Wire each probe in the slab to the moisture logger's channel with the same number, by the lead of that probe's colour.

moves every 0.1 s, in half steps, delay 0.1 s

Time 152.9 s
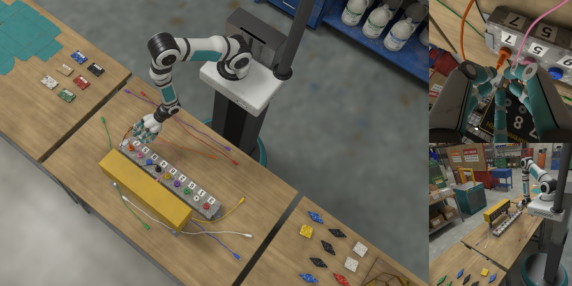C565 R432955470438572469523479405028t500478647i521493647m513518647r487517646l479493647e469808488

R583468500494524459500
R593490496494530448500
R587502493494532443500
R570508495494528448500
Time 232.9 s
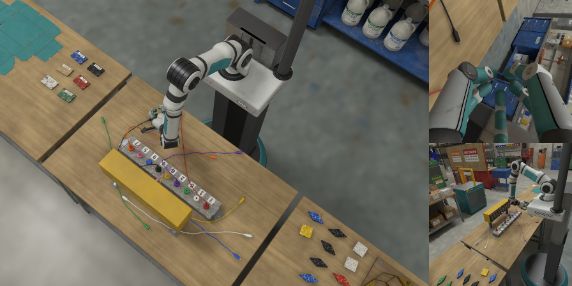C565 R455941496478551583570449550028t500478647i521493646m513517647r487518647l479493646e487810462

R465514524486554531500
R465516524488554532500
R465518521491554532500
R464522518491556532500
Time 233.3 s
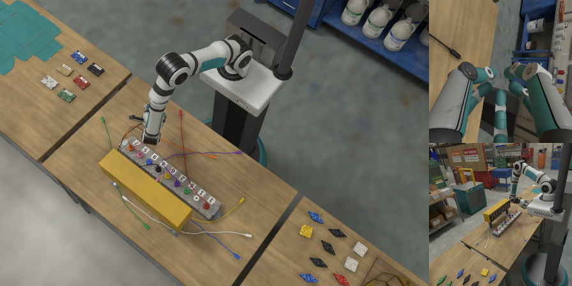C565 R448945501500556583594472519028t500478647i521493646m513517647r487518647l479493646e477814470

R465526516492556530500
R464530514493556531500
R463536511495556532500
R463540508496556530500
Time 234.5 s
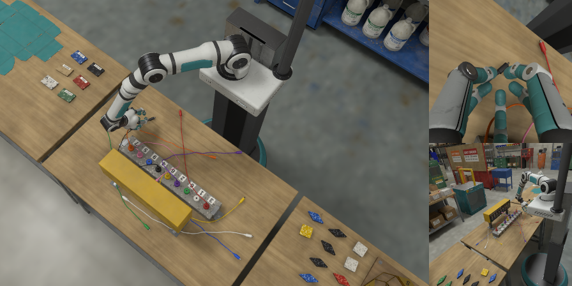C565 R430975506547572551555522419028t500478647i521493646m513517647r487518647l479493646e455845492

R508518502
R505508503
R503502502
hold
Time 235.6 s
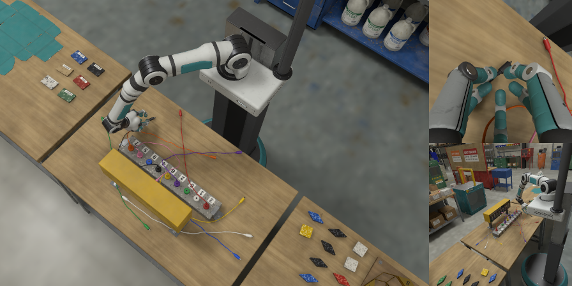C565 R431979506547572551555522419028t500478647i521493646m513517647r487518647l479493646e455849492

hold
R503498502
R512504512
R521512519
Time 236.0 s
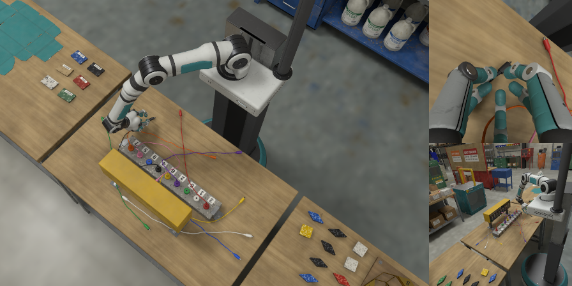C565 R431979506547572551555522419028t500478647i521493646m513517647r487518647l479493646e455849492

R525516524500498500500
R525516524
R519518518
R514520513
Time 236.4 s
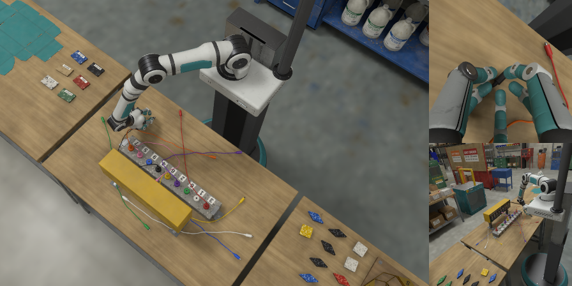C565 R436983511547572551556521420028t500478647i521493646m513517647r487518647l479493646e454848494

R506518506
R503514502
R502506501
R502502501t500503500i499501500m499498500r501499500l501501500
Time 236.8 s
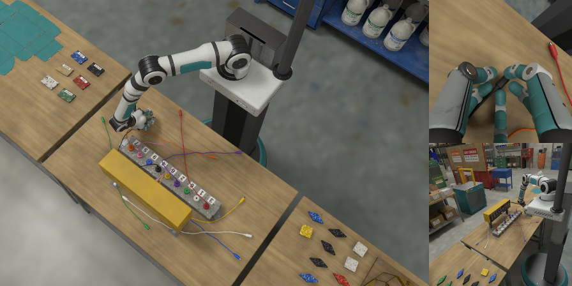C565 R437986512547572552556521420027t500478647i521493646m513517647r488517646l480493646e454851494

R502504501t500506500i496502501m497496500r502496501l503502501
R501504498i496501501m497496500l503502501
R499504497t500505500i495501500m496496500r502496501l503502501
Rt500502499i497501498m498498499r500499499l500501500
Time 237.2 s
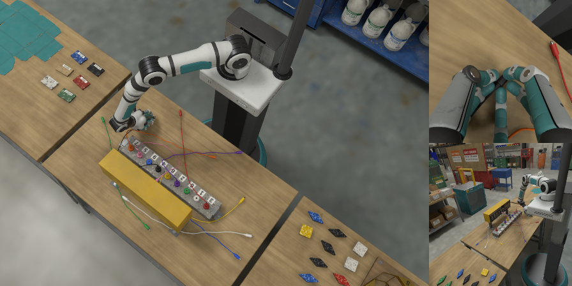C565 R437987511547572552556522420018t500483647i518494648m510514647r491514647l484494646e454852494

R500502500t500505497i492503496m496494496r502494497l505503497
R502502501t500508496i489504494m493491494r505490494l509505495
R502502501t500506498i492502497m496494497r503493497l506504497
Rm497496498
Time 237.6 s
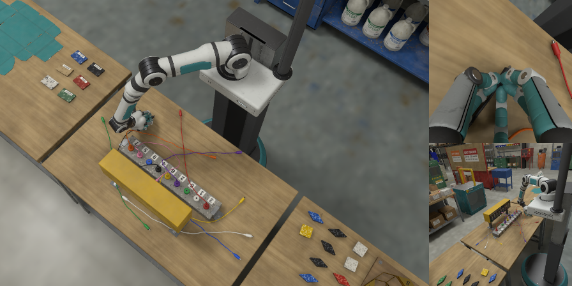C565 R436988511547572552556521420007t500489645i511497644m506509644r494511645l488494645e454853494

R502500501t500503498i495502497m497495497r503493496l505504497
R502498501t500497502i503499502m502503502r497500502l498502502
R502490501
R502480501t500499502i502499502m501501502r496501502
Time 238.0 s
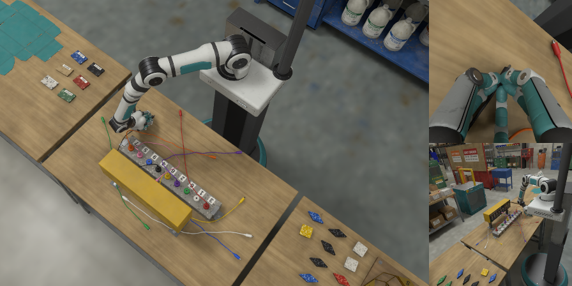C565 R436987511547572552556522420010t500487646i512496646m508510646r494512646l487494646e454853494

R502474501t500501500r499498500l501502500
R503470499t500505498i495502498m497496498r503493497l506503497
R503468499t500508496i490503495m494492495r507489494l511504494
R502468501t500508496i489504494m493491494r507488493l512505493
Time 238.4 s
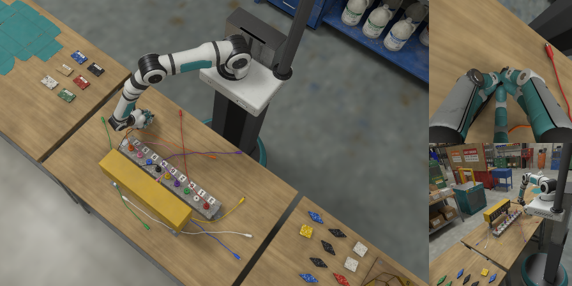C565 R436982511546572551556522420008t500489646i512496646m507509646r493512647l487495647e454849494

R502472501t500499501i500500501m500500501r499498500l501502500
R502478501t500498501r499498500
R502486501l501503500
Rr500496499l503503499
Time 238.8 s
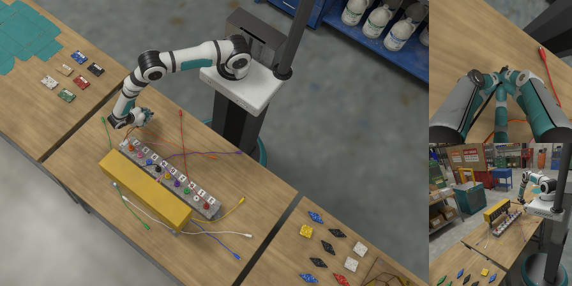C565 R436977511546572551556522420009t500488647i512496647m507510647r493512648l487494647e455843494

Rl503504499
Rr500495498l504504498
Rt500502499i497501499m498498499r501494498l505504498
R502496501t500505500i494502500m496495500r504493499l507504499
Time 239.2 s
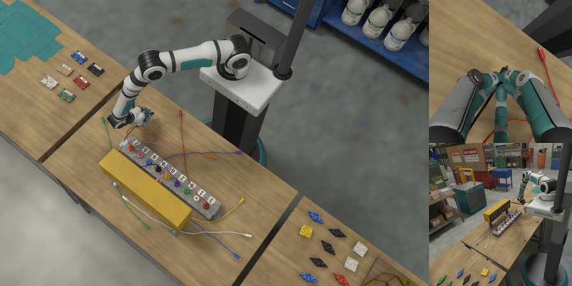C565 R436977511547572552556521420009t500488647i512496647m507510647r493512648l487495648e455843494

R502492501t500505500i494502499l507504499
R502488501t500506499i492503501m495493501r505491500l509504500
R502488501t500508498i490503499m494492498r506489498l511505498
R503492499t500508499i489503498m494491497l512505497
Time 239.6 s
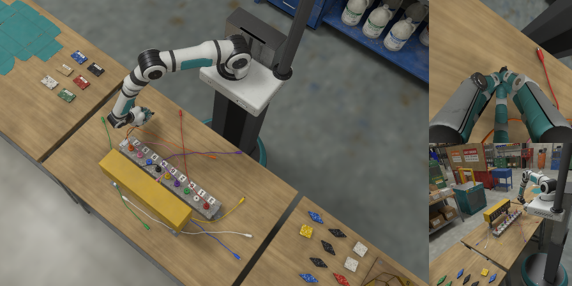C565 R436975511547572552556521420006t500490648i511497651m507509651r494511652l488495651e455842494

Rt500510499i489503496m494491496r506489495
Rt500510497
R502498501t500512493i483505492m490486492r510484492l518507492
Rt500514490i479507489m487483489r512480489l522508489
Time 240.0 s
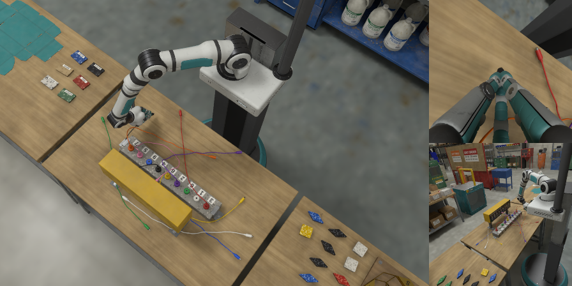C565 R436975511547572552556522420004t500492651i510497652m506508652r495510652l489496652e455841494

Rt500514491
Rr512481489
hold
hold
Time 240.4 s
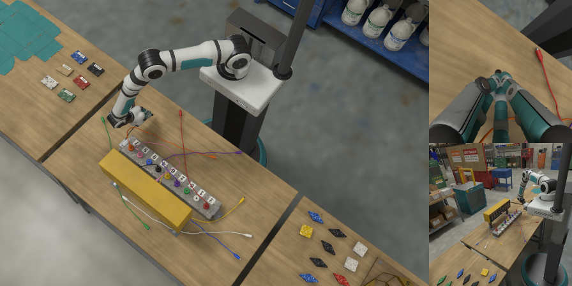C565 R436975511547572552556521420002t500493649i509497651m505507651r495509652l491497652e455841494

hold
hold
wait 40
R496502511500488500500
R488508521500476500500
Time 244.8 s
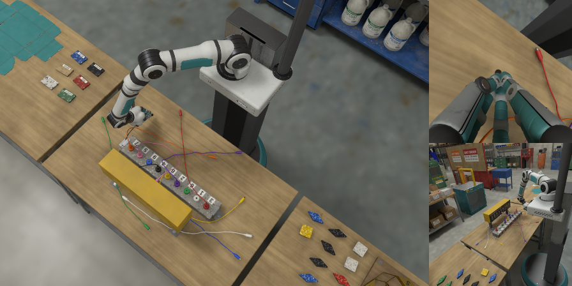C565 R436975511546572552556522420002t500493649i509497651m505507651r495509652l491497652e455841494

R485510526500470500500
R485510526500470500500
R483510525500470500500
R486510524500470500500
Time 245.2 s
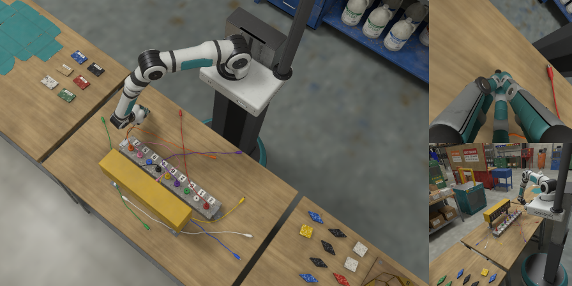C565 R432977517535572560572521434002t500493649i509497651m505507651r495509652l491497652e455842494

R486510524499470502500
R486510524499472502500
R491516516
R499522506502494501500
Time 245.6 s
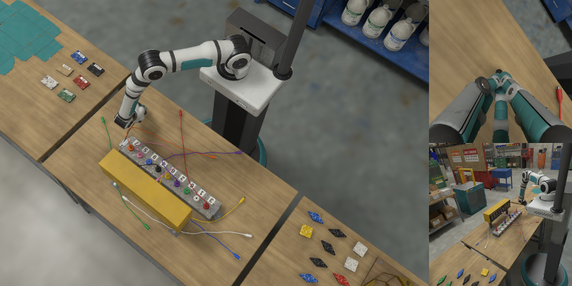C565 R428980522522572566584521450002t500493649i509497651m505507651r495509652l491497652e455842494

R502522501
R503520502
R502514501
R503508502t500513493m488484490
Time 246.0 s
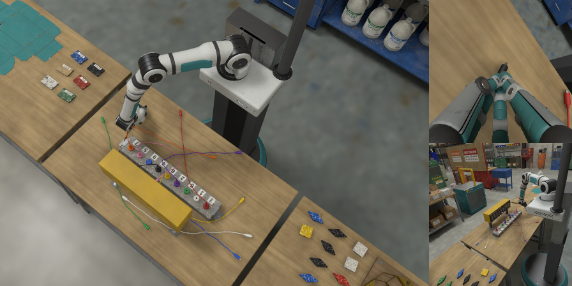C565 R428985522521572567584522451000t500493649i509497651m505507651r495506651l491498651e455846493

R504500505t500504496i489503494m494491494r506493495l511503494
R504494509t500487498i508497497m505507497r495508498l492497497
Rt500476498i515495495m509513495r487519497l485496495
R502496504i523493497m512519496r487520496l477494497
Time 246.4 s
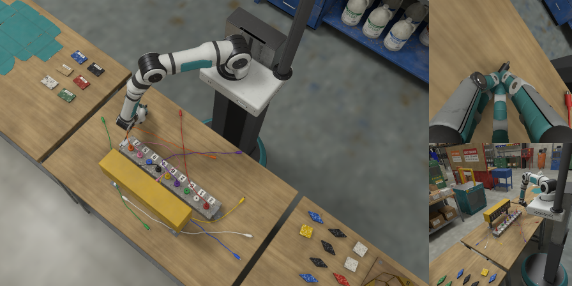C565 R429985523521572567584522451007t500486647i512496650m507509650r494507651l488495651e454847494

Rt500486499i518495498l482495498
Rm507510500r494509499
R502498501
Rr498502500l497499500
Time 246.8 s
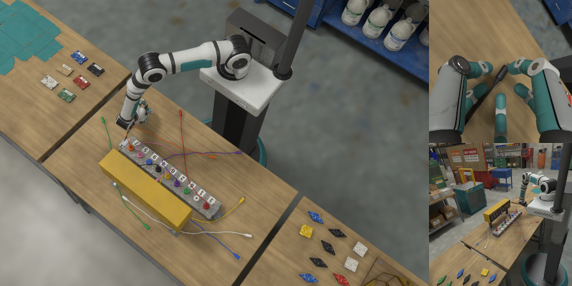C565 R429985523521572567584522451047t500468646i530490647m518526647r483525647l471490647e454846494

R502498501l497499500
Rr498501500l497499500
Rr498501500
R502498501
R502492501
R502486501r498501501l498500501
R502476501r500500501l500500501
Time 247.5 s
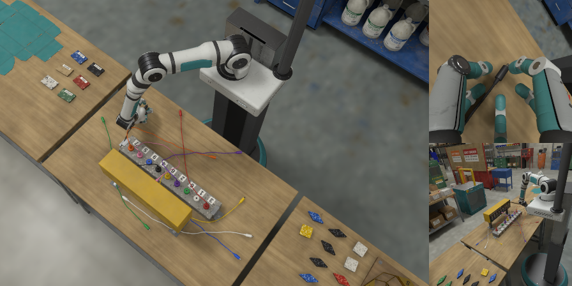C565 R429984523521572567584522451049t500468646i531490647m519527647r481526646l468489646e454846494

R501472498t500501500i498500500m499498500r501499500
R495478485t500505501i495501500m497495500r504496500l505502500
R489488471t500508501i491503500r504495500l508503500
R486492461t500505500i495502500m497495500l506502500
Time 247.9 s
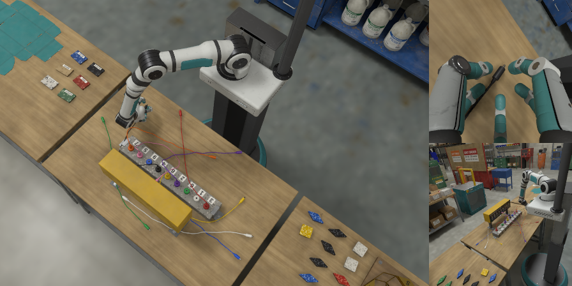C565 R428980522521572567584522451046t500469647i530490647m518525647r481526647l469490647e455842494

R487494462t500505500i495502500m496495500r504495500l506502500
R493496477t500502499i498500499m499499499r501498499l502501499
Rt500505498i494502497m497495497r504495497l506502497
R502498501t500502500i498500500m499498500r501498500l502501500
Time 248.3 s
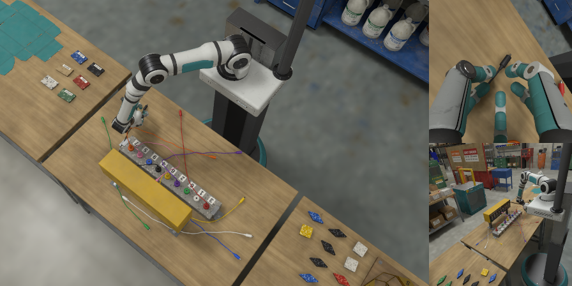C565 R425979515521572567584522451033t500476647i523493647m514520647r485520647l476492647e456843490

Rt500501500i498501500m499498500r501498500l502500500
R502498504t500503499i495502498m497496498r503496498l505501498
R505504515500506500500t500500501i500500501m500500501r501500500l501500500
R510508527500512500500t500499501m500501501r500500501
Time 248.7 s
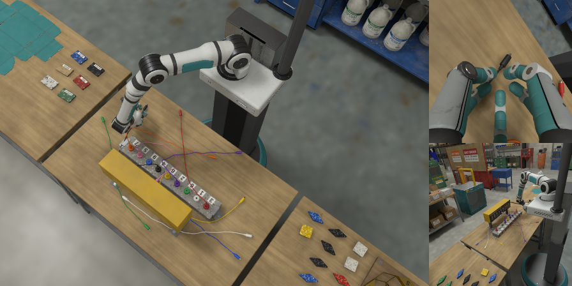C565 R425979515521572567584522451027t500479646i519494646m513517646r487517646l479493646e456843490

R513510533498514499500
R513510533497514501500l499500501
R511510532499512502500i501500500
R512510530500512500500
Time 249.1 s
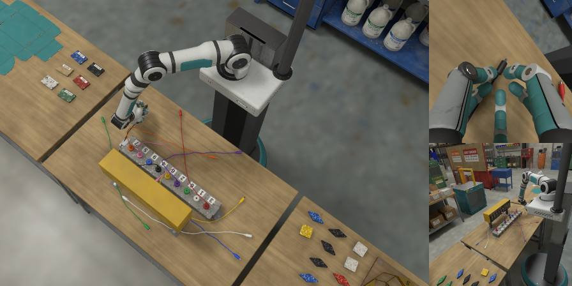C565 R427981521527572564579521443028t500478647i520493647m513518646r487518647l479493646e454844495

R510514522500508500500
R507520516
R505518507
R503514502
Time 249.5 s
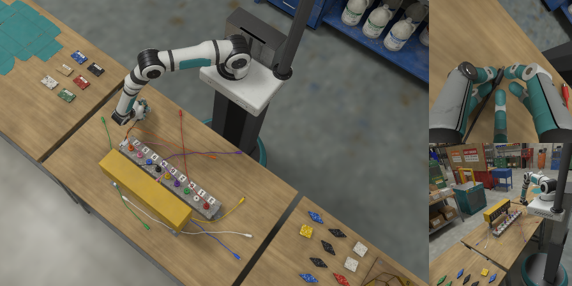C565 R429984526530572562576521438028t500478647i521493647m513518646r487518647l479493647e453847498

hold
R503504499t500503500i498500500m499499500r501499500l501501500
Rt500506500i495501500m497496500r502496500l504502500
R503504499
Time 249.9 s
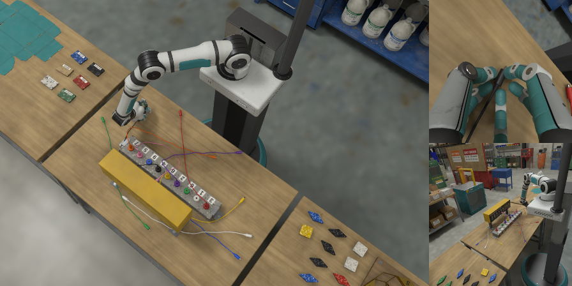C565 R429986526530572562576521438026t500478647i521493647m512518647r489517646l481493646e453849498

R501504498t500505500i495502500m497496500r502496501l503502501
R501504498t500502499i498501499m499499499r499499500l500501500
Rt500504498i495502497m497496497r501496498l503502498
R503502499t500506496i491503494m495493494r503493495l506504495
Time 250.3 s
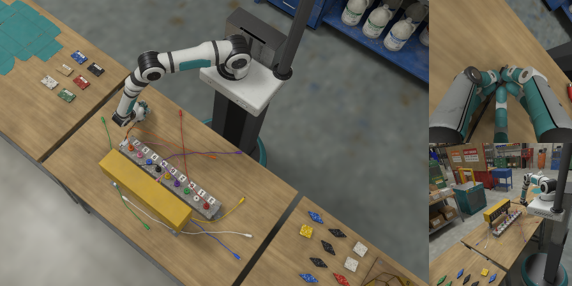C565 R429987526530572562576521438015t500485647i516495647m509513647r493513646l486494646e453850498

R502502501m495493496l506504496
Rt500505498i493502497m496494497r503493497l506504497
R502500501t500504498i495502498r502494497
R502498501l505504497
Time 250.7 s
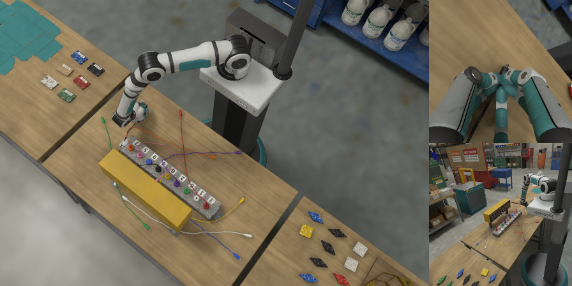C565 R429988526530572562576521438008t500488644i510497643m507509643r494511644l489494644e453851498

R502490501t500504498i495502497r502494496l506504497
R502480501t500502499i498501499m498498499r501496498l503503498
R502472501t500503498i496501498m497496498r502494497l505504497
R503470502t500504498i495502497m497496497l506504497
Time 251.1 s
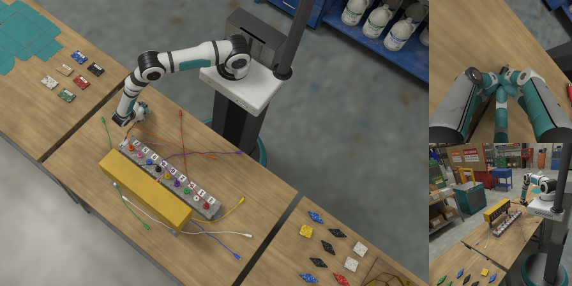C565 R429986526530572562576521438008t500488645i510497644m507509644r494511644l489494644e453849498

R502468501m497495497r503493496
R502468501
R500472500t500504498l506504496
R503478499
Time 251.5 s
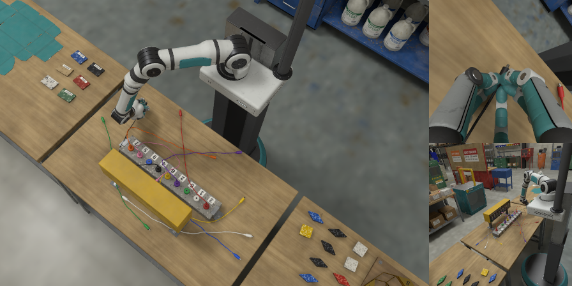C565 R429980526530572562576521438007t500489645i510497644m507509644r494511644l489494645e453843498

R503486499
hold
hold
hold
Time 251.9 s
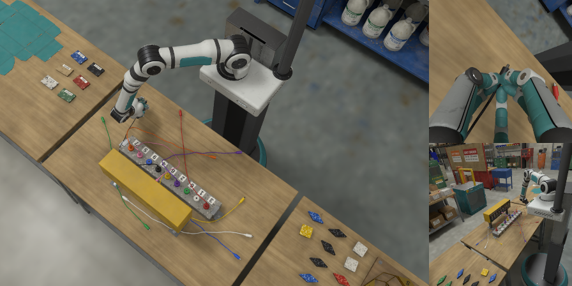C565 R429977526530572562576521438007t500489645i510497644m507509644r494511644l489494644e454840498

hold
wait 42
R493470500498494499500
R479440500499486497500
R451428497499468497500
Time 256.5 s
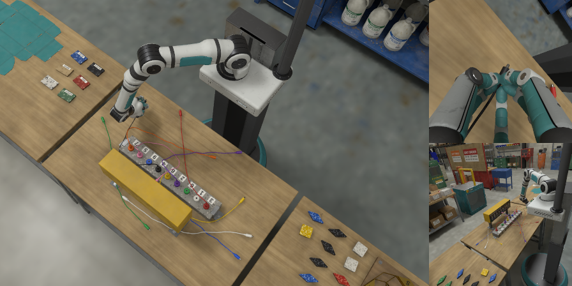C565 R428973526529572563578520441007t500489645i510497644m507509644r494511644l489494644e454839498

R429432495500450500500
R415430492500442500500
R415428487503444499500
R420424483502452501500
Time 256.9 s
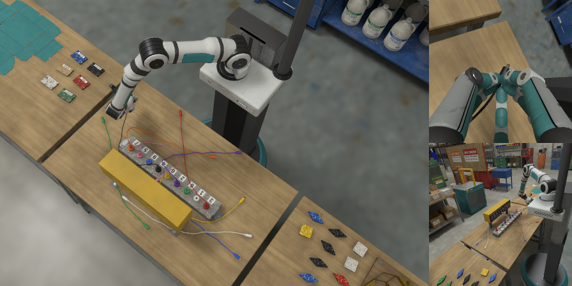C565 R411959524506572569594519471007t500489645i510497644m507509644r494511644l489494644e457827497

R427418483503460502500
R432410481503466502500
R439406478504470500500
R442404476504476500500
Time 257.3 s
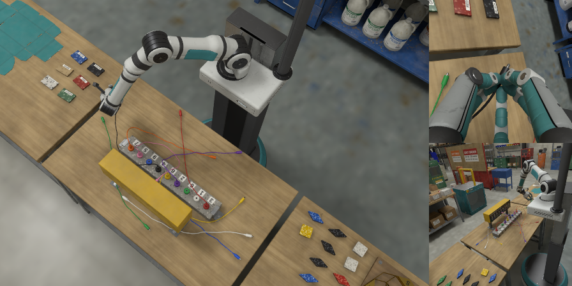C565 R395941520486571569598520499007t500489645i510497644m507509644r494511644l489494644e461816496

R445404475505478503500
R449400477505480503500
R454398480505482503500
R459394483505484503500
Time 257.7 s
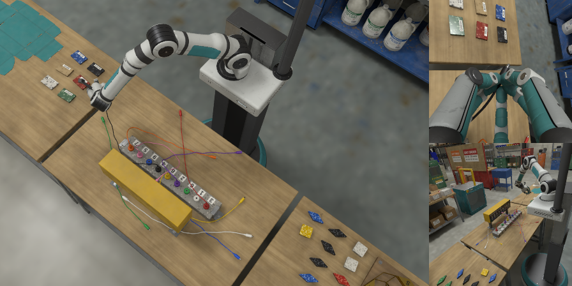C565 R383920515474568569597521516007t500489645i510497644m507509644r494511644l489494644e467807496

R467392485505486503500
R480388491507488504500
R495386497508490502500
R516388505508496502500
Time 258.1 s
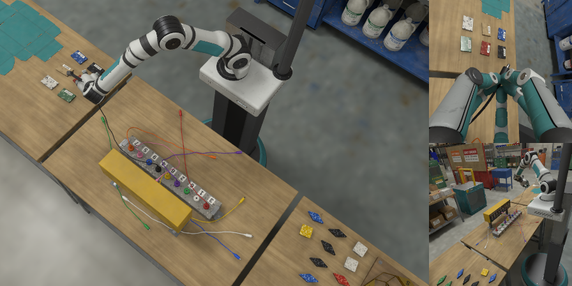C565 R376897512466564568594522526007t500489645i510497644m507509644r494511644l489494644e473797497

R535394516507502504500
R557410529507506504500
R577430543505508503500
R590456553503512502500
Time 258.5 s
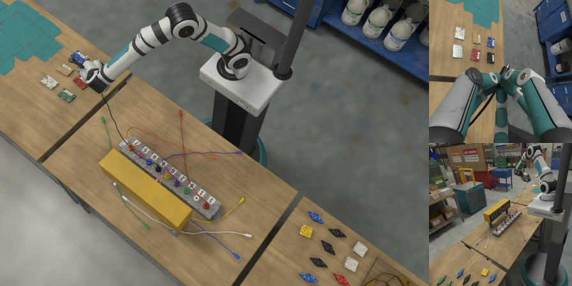C565 R385877516465560572594523526007t500489645i510497644m507509644r494511644l489494644e485784501

R596476558502516501500
R599496556501516498500
R600512552499516497500
R600530543497516498500
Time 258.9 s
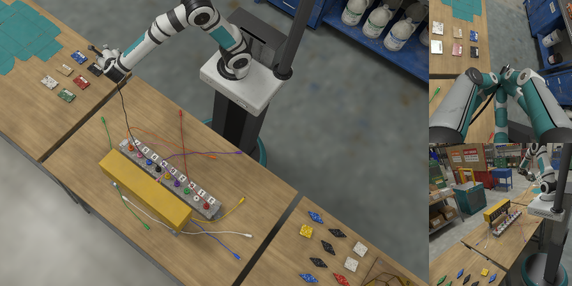C565 R405873528472559575596523518007t500489645i510497644m507509644r494511644l489494644e498774506

R598544534494514499500
R592560521494510499500
R587572507493506496500
R578580486491498495500
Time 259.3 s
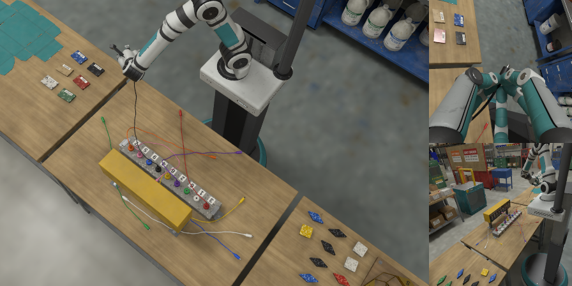C565 R425884534479563575597523509007t500489645i510497644m507509644r494511644l489494644e505771509

R570582467490490497500
R560580449492482498500
R554576436492474498500
R545572427493468496500
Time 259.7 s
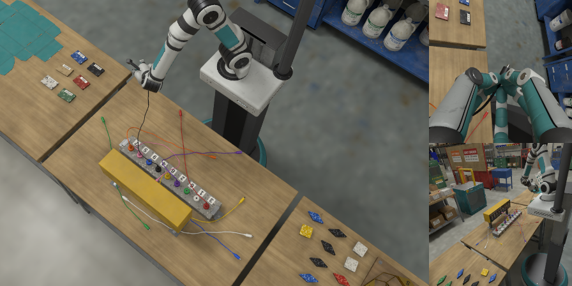C565 R439901525473567569596521517007t500489645i510497644m507509644r494511644l489494644e504772505

R540566419493462496500
R537560413493458496500
R535554409495456497500
R531546404495452497500
